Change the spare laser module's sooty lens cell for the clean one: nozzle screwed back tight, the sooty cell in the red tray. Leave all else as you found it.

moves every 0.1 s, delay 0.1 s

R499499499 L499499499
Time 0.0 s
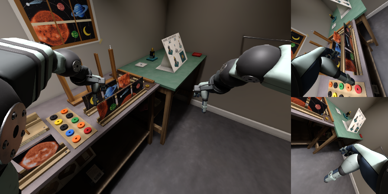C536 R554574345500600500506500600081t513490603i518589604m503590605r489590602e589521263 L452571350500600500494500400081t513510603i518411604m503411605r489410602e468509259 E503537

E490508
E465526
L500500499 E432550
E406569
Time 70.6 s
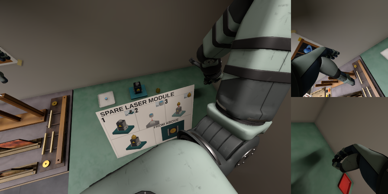C560 R583622342499600501594500535008t513529604i520551605m505548605r492536547e553511309 L396563313500600500548499412081t513510603i518411604m503411605r489410602e453500239 E471560

R536517463500519499500
R532519461500517500500e526515510
R529520459500514500500e529517508
R526522457500512499500e528520509
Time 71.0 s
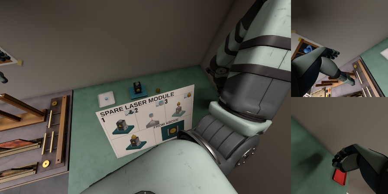C560 R598631326500600500600500509008t513529604i520551605m505548605r492536547e564518313 L396563313500600500548499412081t513510603i518411604m503411605r489410602e453500239 E471560

R523523456500510499500
R519524456500508500500
R516526455500507500500
R513528456500506500500t501512496i499491497
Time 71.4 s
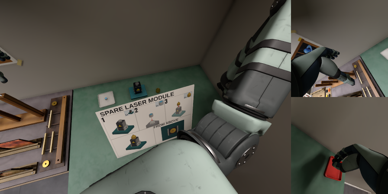C560 R608641308500600500600500495008t513529604i520551605m505548605r492536547e576529317 L396563313500600500548499412081t513510603i518411604m503411605r489410602e453500239 E471560

R511528459500507500500
R507523471500508500500
R503517483500509499500e516522501
R500509492500507499500
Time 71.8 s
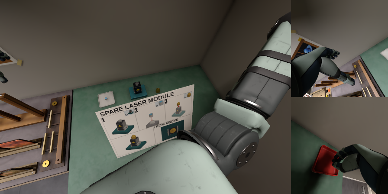C560 R612653293500600500599500484008t513529604i521551605m505548605r492536547e586542318 L396563313500600500548500412081t513510603i518411604m503411605r489410602e452500240 E471560

hold
hold
hold
hold
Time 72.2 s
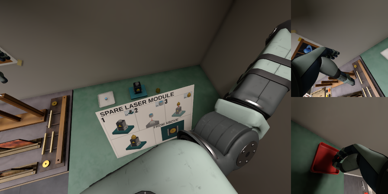C560 R612654292501600500598499480008t513529604i521551605m505548605r492536547e587543318 L396563313500600500548499412081t513510603i518411604m503411605r489410602e453500240 E471560

R506507500
R511515501
R508520500
R503521500
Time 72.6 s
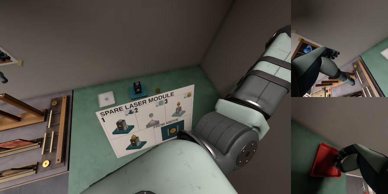C560 R615659293501600500598499480008t513529604i521551605m505548605r492536547e589546318 L396563313500600500548499412081t513510603i518411604m503411605r489410602e453500240 E471560

R500516499
R499510499
R499504498
hold
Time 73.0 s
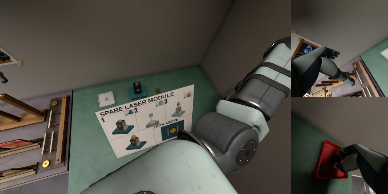C560 R615665293501600500598499480008t513529604i521551605m505548605r492536547e594554316 L396563313500600500548500412081t513510603i518411604m503411605r489410602e452500240 E471560

hold
R500501499
Rt501509498i498493498m500498499
Rt500503499i499498499m500499499
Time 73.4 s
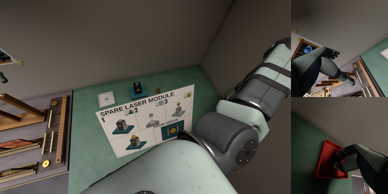C560 R615665293501600500598499480008t513529604i520551605m505548605r492536547e594554316 L396563314500600500548499412081t513510603i518411604m503411605r489410602e453500240 E471560

R500500499t500500499i500501500m500501500
Rt500499500
Ri500501500m500501500
Rt500499500i500501500m500502500
Rt500498500i500503500m500504500
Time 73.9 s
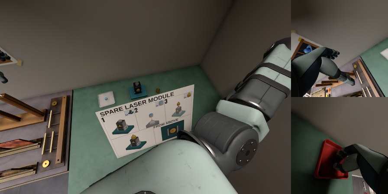C560 R615665293501600500598499480012t512527604i521553605m505549604r492536547e594554316 L396563313500600500548499412081t513510603i518411604m503411605r489410602e452500240 E471560

Rt500495500i500505500m500507501r500499502
Ri500504500r500498505
Rr500498506
R500497499m500502500r500498505
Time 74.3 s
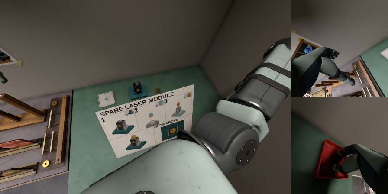C560 R615665293501600500598499480022t512522604i521557605m505556605r492534551e594554316 L396563313500600500548499412081t513510603i518411604m503411605r489410602e453500240 E471560

R500488499500498500500r500499504
R498477502500495500500i499500500
R492470514501494500500r500500502
R486467527500495500500e474462505
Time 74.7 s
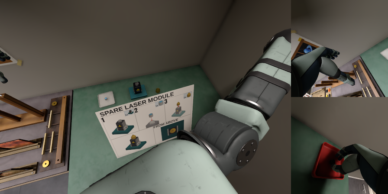C560 R613657296501600500599499486023t512522604i520558605m505557605r492533555e588545318 L395563313500600500548500412081t513510603i518411604m503411605r489410602e452500240 E471560

R481469536500499500500
R479472539500503500500
R478473540500504500500
R477474540500504500500
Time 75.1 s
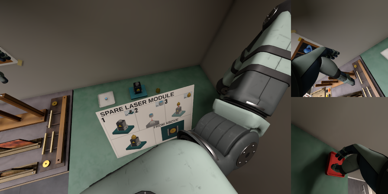C560 R605645312501600500599499484023t512522604i520558605m505557605r492533555e575531319 L396564313500600499548499412081t513510603i518411604m503411605r489410602e453500240 E471560

R474475540500504500500
R472476539
R470476538500499500500
R468477536500496500500e474487496
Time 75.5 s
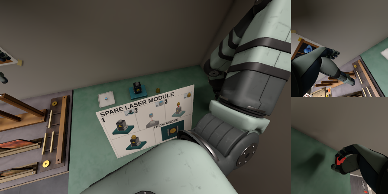C560 R593634330501600500598499481023t512522604i520558605m505557605r492533555e561522319 L396564313500600500548499412081t513510603i518411604m503411605r489410602e453500239 E471560

R464479534500493500500e474489496
R462480532500490500500
R459482529500486500500
R456484525500483500500
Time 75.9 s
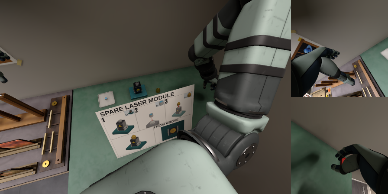C560 R577625344501600500600499495023t512522604i520558605m505557605r492534555e549517316 L396563313500600499548499412081t513510603i518411604m503411605r489410602e453500239 E471560

R452487521500479501500
R450489518500477501500
R448492514500475500500
R448495511500473500500
